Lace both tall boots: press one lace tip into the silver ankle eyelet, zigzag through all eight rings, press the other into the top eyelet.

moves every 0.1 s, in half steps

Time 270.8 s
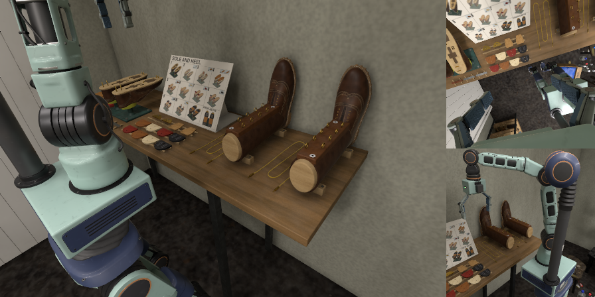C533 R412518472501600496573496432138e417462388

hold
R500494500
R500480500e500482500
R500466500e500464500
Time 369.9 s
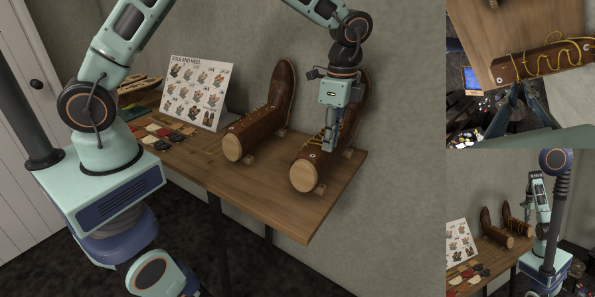C533 R564592393500600500566500575016e486478393

hold
hold
hold
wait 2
R500500500500500500484
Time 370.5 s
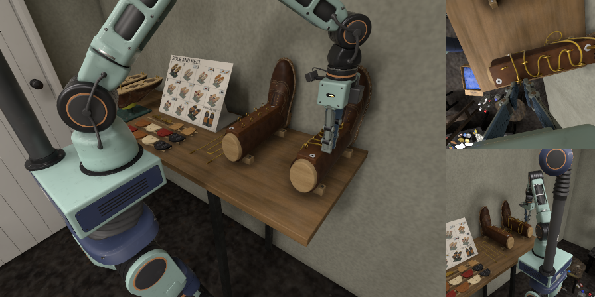C533 R564592394500600500566500576015e487479393

hold
hold
hold
hold
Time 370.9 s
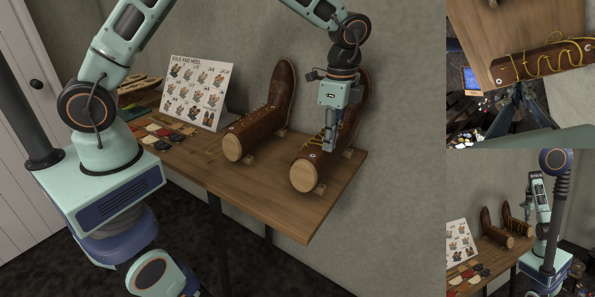C533 R564592394500600500566500575006e487479393

hold
R504498494
R514494486
R524488477500504500500
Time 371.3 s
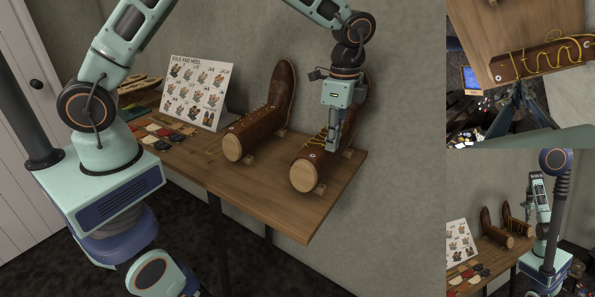C533 R566591392500600500566500575006e487479392

R530482466500512500500e514512493
R529472456501534497500e510508492
R526460446503564497500e501500491
R520450442505582496500
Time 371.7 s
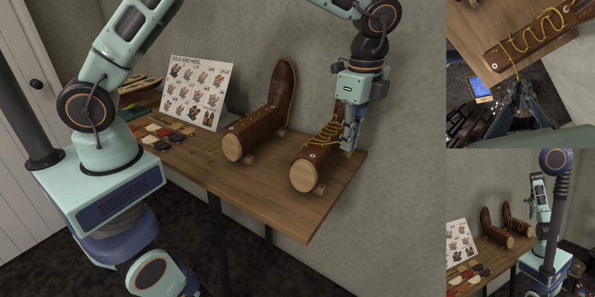C533 R572584381501600501588498548006e489481390

R517448441503586497500
R517448441503586497500
R517448441502588495500
R515448442502588495500
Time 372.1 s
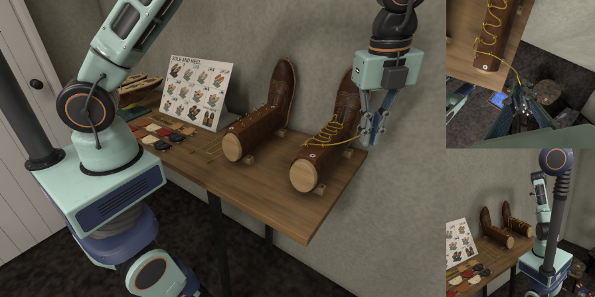C533 R576572369506600501599494484006e488479388

R516450443503588497500
R514458450503578497500e508508499
R510472467503558497500
R502488487502548499500
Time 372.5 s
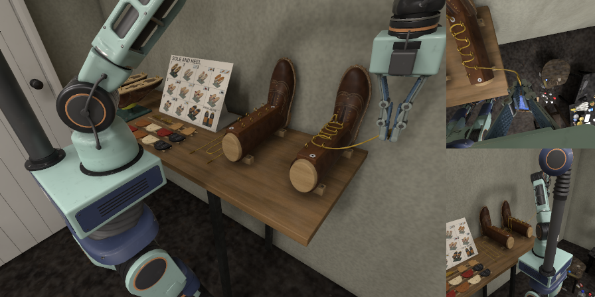C533 R578564359508600500577493436006e489480387

R495504504503544501500
R488518521503554501500
R481530536503572503500
R475536543504584505500
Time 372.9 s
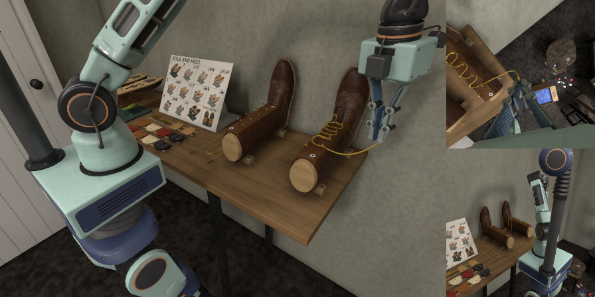C533 R575569365506600498539496408006e489481392

R474540545504586505500e497514552
R476540545506588504500e495516553
R474540547506590504500e496516548
R474538545506590504500e493516547
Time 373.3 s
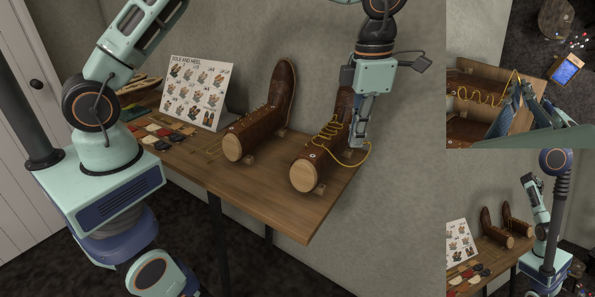C533 R569578375502600499473499404006e488484403

R472534546504588505500
R467530546503570503500
R461526546503540501500
R454520544503518501500
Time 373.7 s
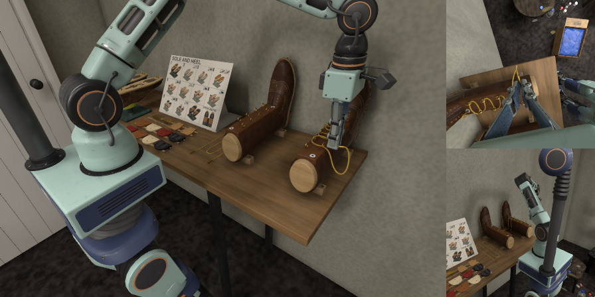C533 R561584385500600500435500424006e484485412

R452514545
R457510541
R466508531
R480504516
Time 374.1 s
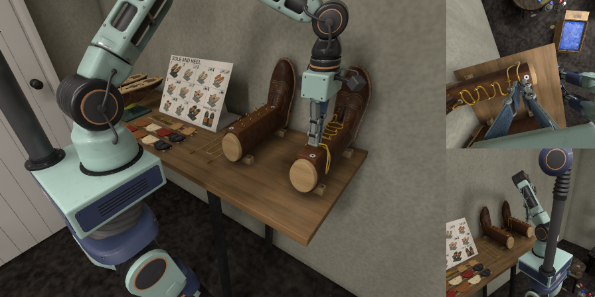C533 R553586392500600500434500425006e476481417

R491502505
hold
hold
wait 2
R500502500
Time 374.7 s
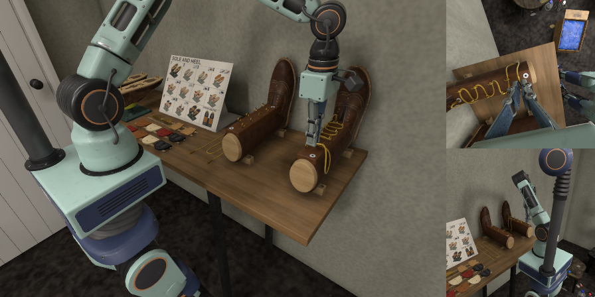C533 R552586393500600500434500425006e475480417

R502510499
R502520499
R502526499e508514510
R501524497
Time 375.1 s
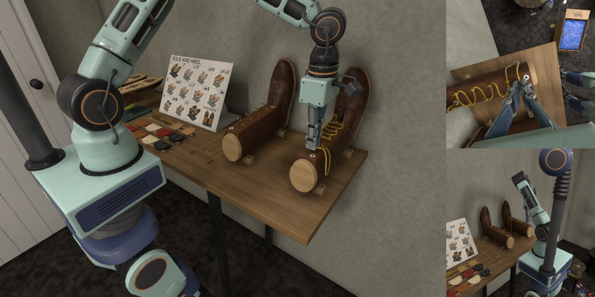C533 R553590392500600500434500425006e477482418

R502514499
R502504499500500500510
R500500500499498498507
hold
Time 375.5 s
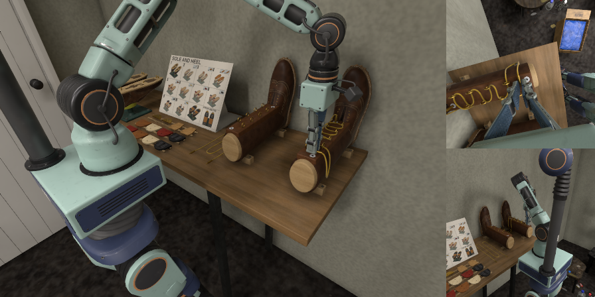C533 R553592392500600500435500424012e478483418

R500498500500500500500
R500496500
R498478501
R498460501500500500503
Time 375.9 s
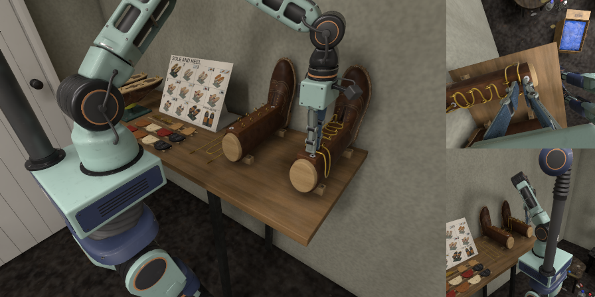C533 R553590392500600500435500424013e477482418

R508464493
R521478482
R530496472
R532512472
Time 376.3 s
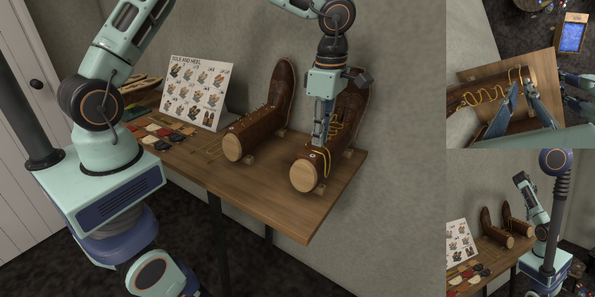C533 R556584390500600500435500424016e478482415

R519528483
R504536499
R495530504
R497522503
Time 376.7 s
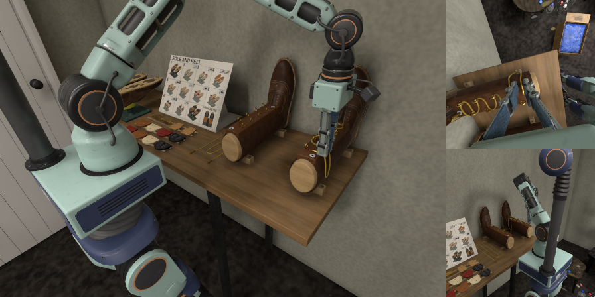C533 R559591387500600500435500424016e483485415

R499512503
hold
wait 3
R500504500500500500484
hold
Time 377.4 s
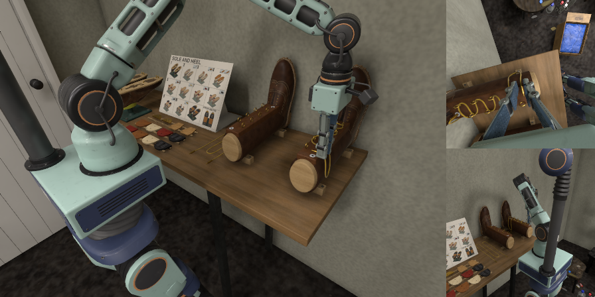C533 R558592387500600500435500424016e483486415

hold
hold
hold
hold
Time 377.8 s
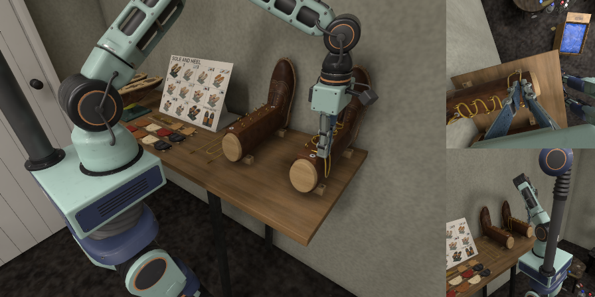C533 R558592387500600500435500424006e483486415

R501498502496500495500
R500490506490500489500
R500484511483500483500
R501478510479500476500e442488552
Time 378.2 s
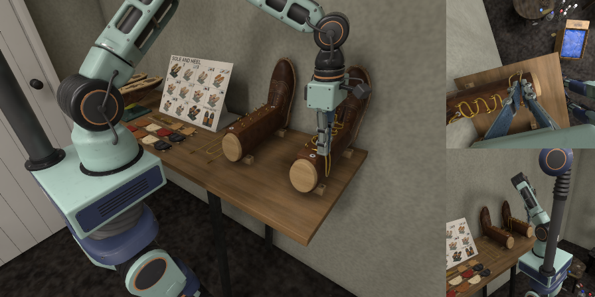C533 R558591388508599493435500424006e477483419

R498482511479500478500e443492550
R490490514486500486500e457494534
R488498515494500494500
R484504516
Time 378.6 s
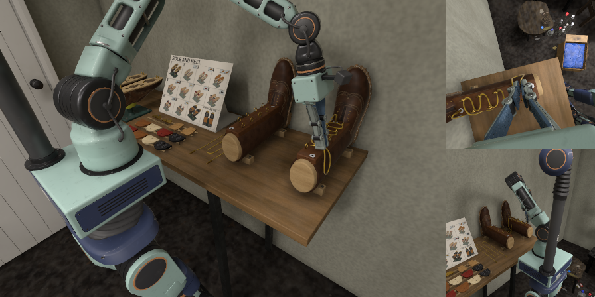C533 R557588391520597483435500424006e467482427

R482508515
R482508515
R486508514506500506500
R491508510515500518500
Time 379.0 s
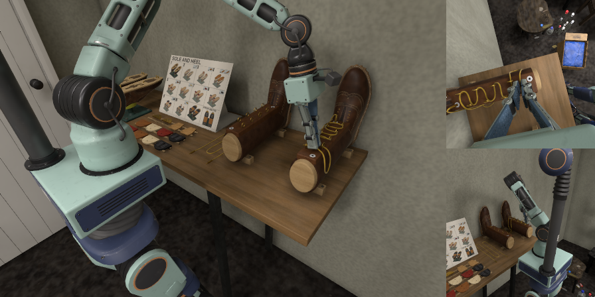C533 R553590395518597484435500424006e465481428

R497508503519500523500
R498508501520500521500
R499504503514500514500
R501500502506500506500
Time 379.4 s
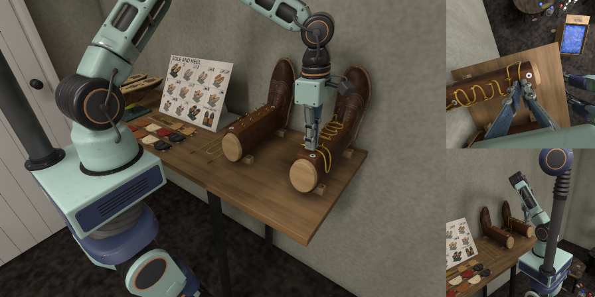C533 R553591395503600497435500424006e474482421

R498500501503500501510
R498500501500500500507
hold
hold
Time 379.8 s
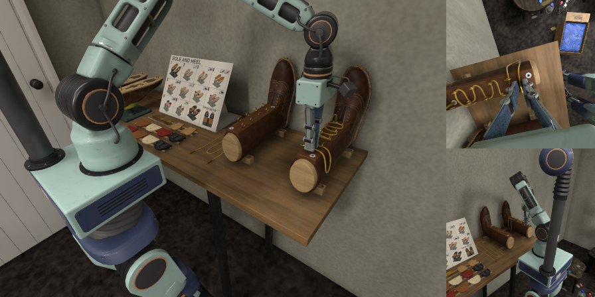C533 R552591395502600498435500424013e475482420

R501492502501500502500
R504474499503500503500
R499466503506500504503
R486472509
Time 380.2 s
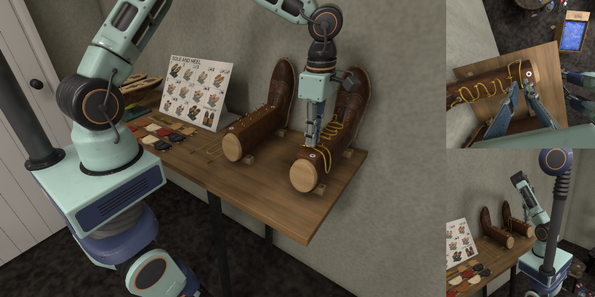C533 R552587395500600500435500424014e475481419

R475488519
R468504528
R474518522
R491526510
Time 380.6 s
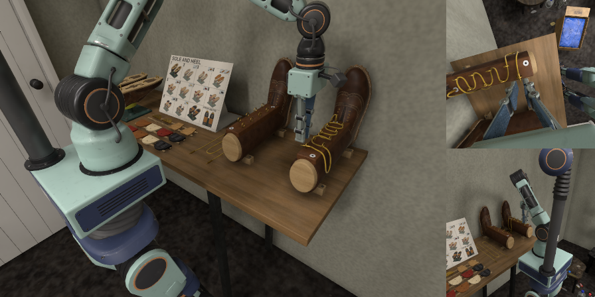C533 R547587400500600500435500424016e470478420

R502526499e510516511
R505524496e512516509
R502518499
hold
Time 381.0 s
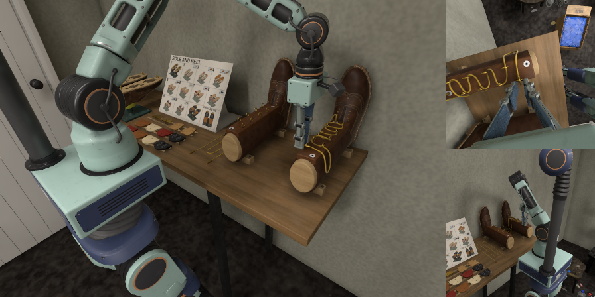C533 R547592400500600500435500424016e472481422

hold
hold
hold
hold
R500500500500500500484
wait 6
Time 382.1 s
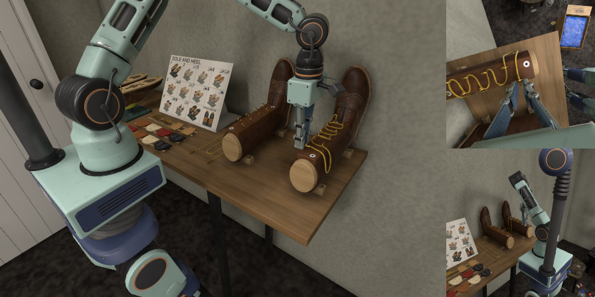C533 R547592400500600500435500424014e472481422

hold
hold
hold
R495498504
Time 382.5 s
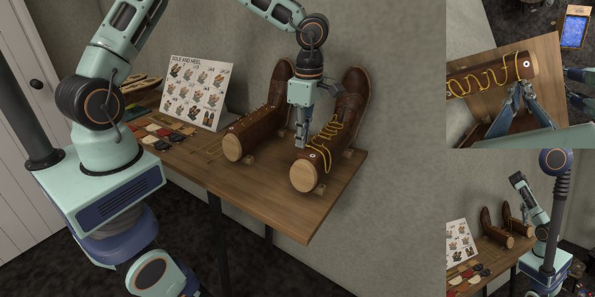C533 R547592400500600500435500424005e472481422

R487496511
R474490518500496500500
R463484522500490500500
R460478518501468502500
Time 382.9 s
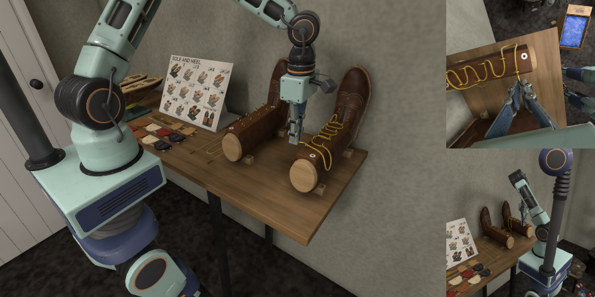C533 R542590403500600500437500422005e467477422

R462472511501438504500
R463468504502420506500
R462466501502414506500
R463466498502414506500e472468463
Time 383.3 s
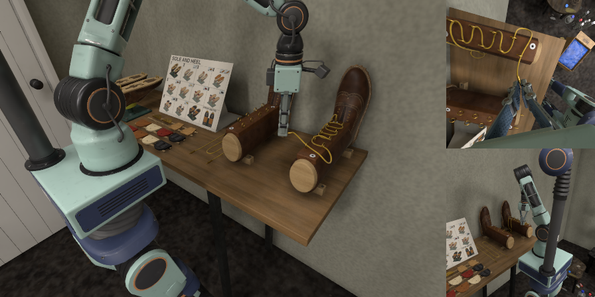C533 R534583405497600501488500401005e460469413

R463466498500414506500
R464466500500414506500
R466464499502412506500
R470472498502422506500
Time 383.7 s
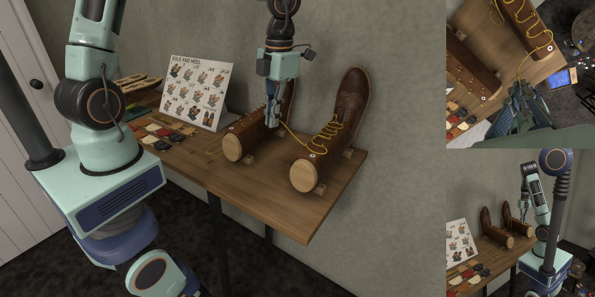C533 R527576404493600499544502410005e454462405

R480482497501438504500
R490492497501450502500
R499498498502454499500
R509506497504446499500
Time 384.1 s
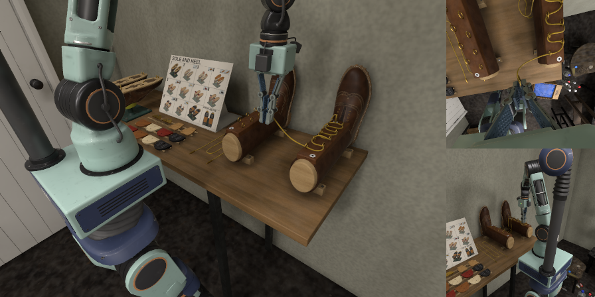C533 R523573404492600497582504443005e451460400

R519514493504430499500
R523520492503418497500
R525522491505414496500
R525522491505414496500e520504495
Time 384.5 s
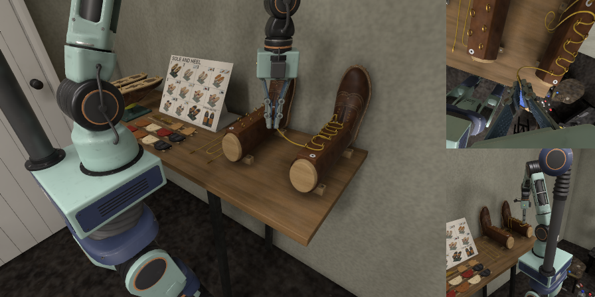C533 R528577402495600497600505498005e456461398

R526520491505412496500e520506495
R525520491503412497500
R525518487503412497500
R530516483505428496500
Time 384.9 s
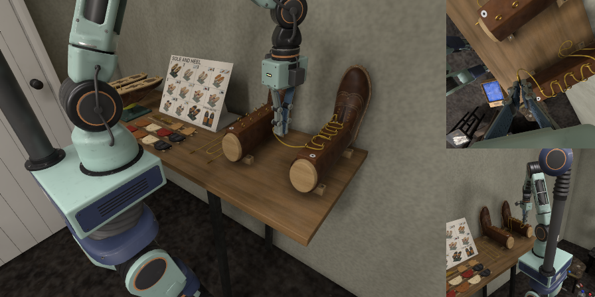C533 R533581400499600498580502560005e460462396

R538518476503456497500
R546518467501480497500
R549514459500492500500
R545510461
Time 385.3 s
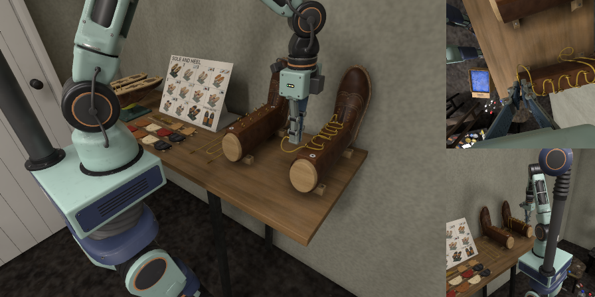C533 R543585393499600500565501576005e469466394

R532508472
R518504485
R507500495
hold
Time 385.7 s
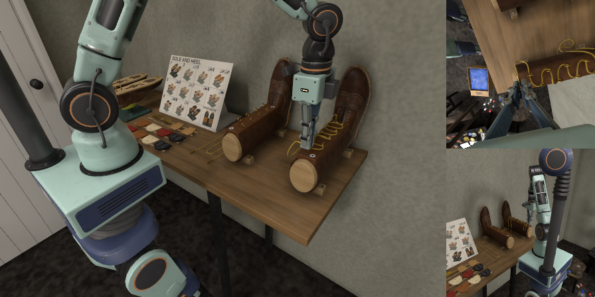C533 R547586389500600500565500576005e473468393

hold
hold
hold
R500510500
R501522502
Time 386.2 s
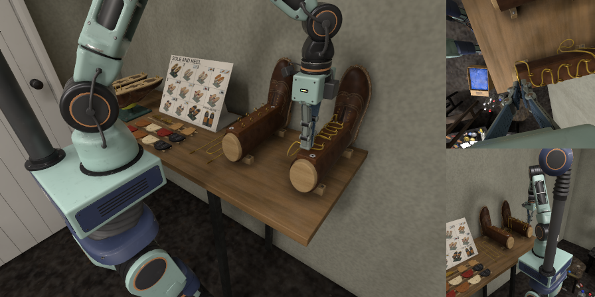C533 R547587389500600500565500576005e473468393

R501526502
R503522501499502498500
R500512500
R500504500502500499510
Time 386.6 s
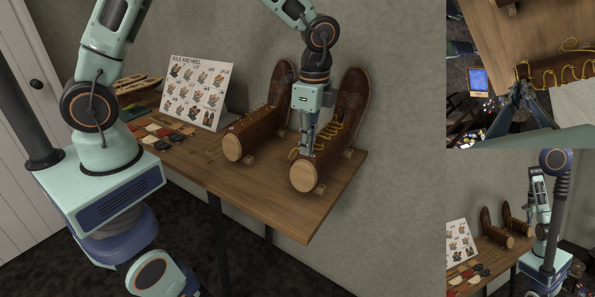C533 R547591389500600500566500575005e475470394

R500500500502500499508
R500500500500500500500
hold
R501500502497500499500
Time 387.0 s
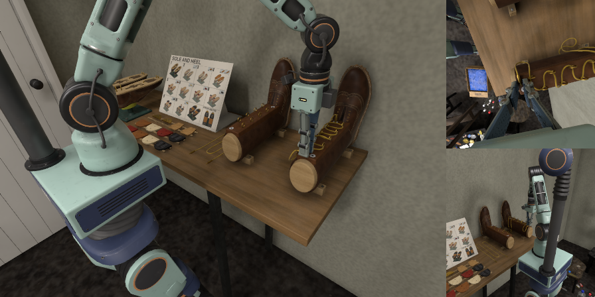C533 R547591390500600500566500575014e475470394

R499500503493500492500
R495498504486500484500
R490498508478500474500
R488498508472500468500e437484563
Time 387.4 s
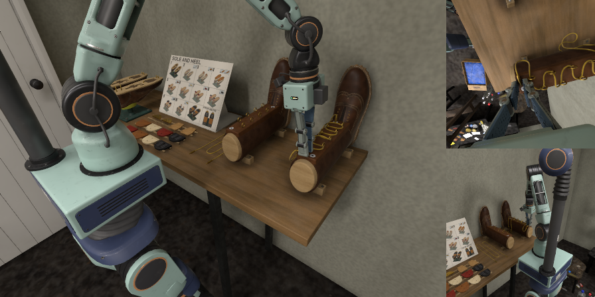C533 R547591390512599490566500575014e469467398

R487496511468500465500
R488496513466502465500
R489502510466502465500e436528607
R489506510468500465500e430552627
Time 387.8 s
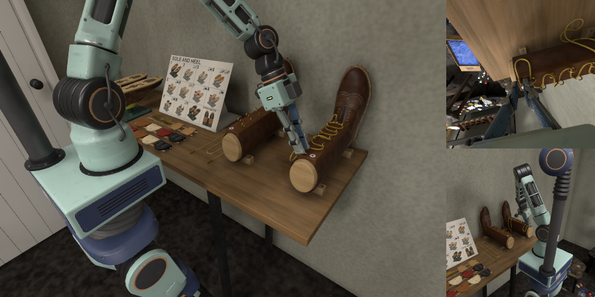C533 R544591392537587468566500575014e454468418

R489508510468500465500e418588652
R491512512469500466500e411622657
R493512511473500471500e423622623
R493514509480500479500e442600582
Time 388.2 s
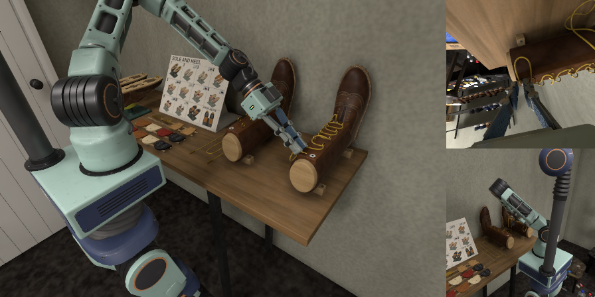C533 R542591394558565450565500576014e435491448

R496514506490502491500e473554537
R498512505e495518510
Re506498498
hold
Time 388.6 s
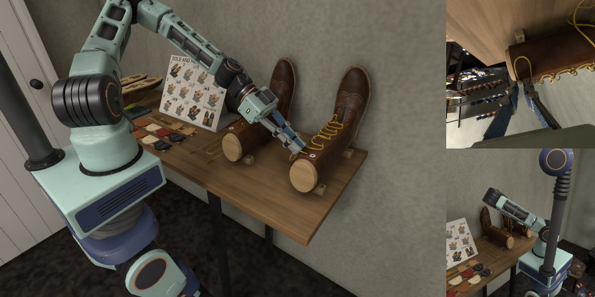C533 R542591394561558447566500575014e431499454

hold
R499508503
R501506502
R501504502
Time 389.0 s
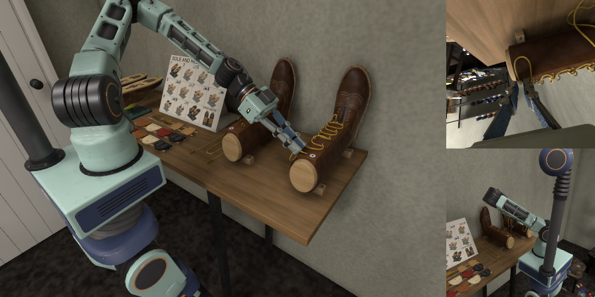C533 R542591394561559447566500575014e431499454

R502502499
R502500499
hold
hold
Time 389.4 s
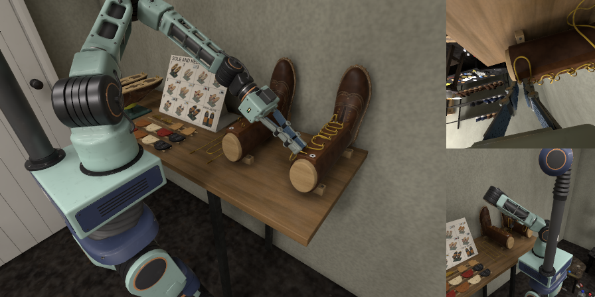C533 R542591394560560447566500575014e432497453

hold
R500502500500500500486
hold
hold
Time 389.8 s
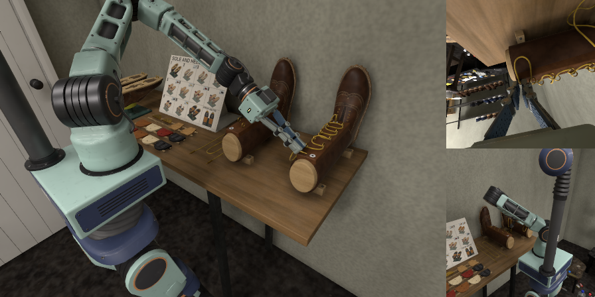C533 R542591394560560447566500575007e432497453

R500500500
hold
hold
hold
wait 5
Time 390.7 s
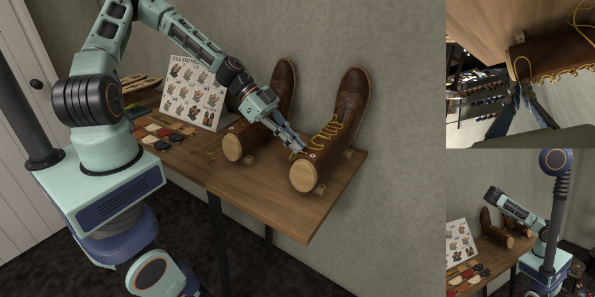C533 R542591394560560447566500575006e432497453

R503492497510500511500
R504482494521500522500
R509474488528500532500
R509468490532498537500e577370333
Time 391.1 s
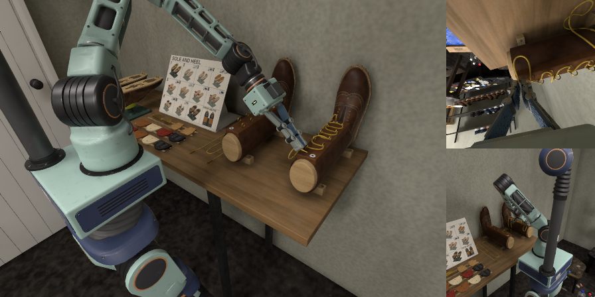C533 R543589393553571453566500575006e442478436

R511468490534500537500e572402330
R511478490532500535500e564442358
R514488491531500534500e562474393
R516496490532500535500
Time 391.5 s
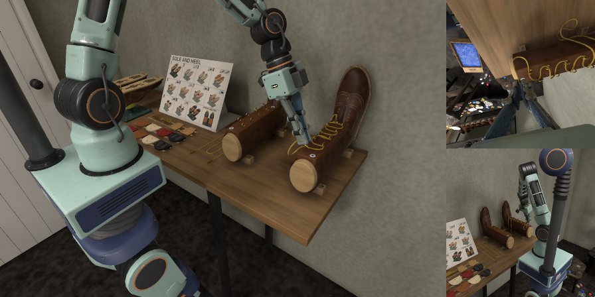C533 R545583391527593475566501575006e457464406

R517502488534500541500
R521506486537500544500
R523510486543500549500
R522510484546500552500
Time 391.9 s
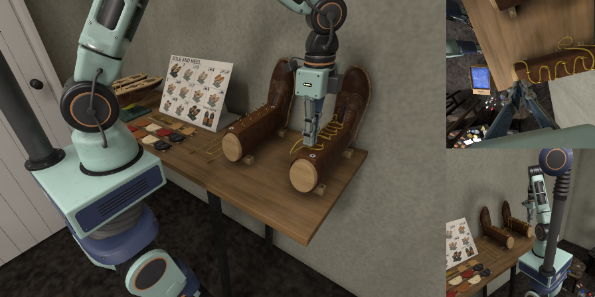C533 R550584389494600502566502575006e477470393

R523510481547500554500
R524510483544502552500
R518510485536502542500
R509510488526502531500
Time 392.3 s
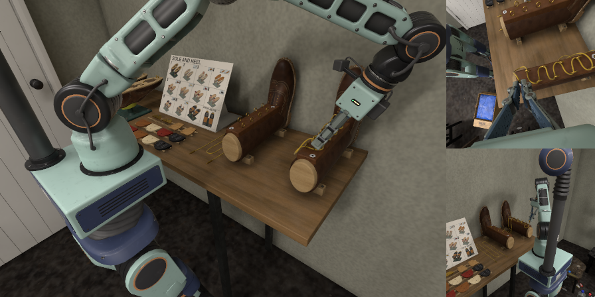C533 R555584385460586532565502576006e501494378

R502506495514500516500
R500506500505500507500
hold
hold
